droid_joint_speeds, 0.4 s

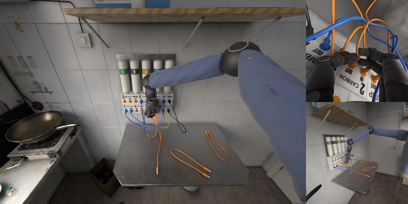R joints 108 4 -119 85 -62 -2 40, 902 103 198, 37 -2 -93, -60 76 -26, 0, tips 0 -6 154, 15 8 157, -15 13 158. Torso joints 714. Base. Head 7 31. Camera 141 7 773, 85 11 -51, 13 -99 0

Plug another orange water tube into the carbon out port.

[0.00, -0.02, 0.00, -0.03, -0.01, 0.01, -0.01, 1.00, 0.000, 0.000, 0.000, 0.000, 0.000, 0.000, 0.000, 0.000, 0.000, 0.000, 0.000, 0.000, 0.000, 0.00, 0.00]
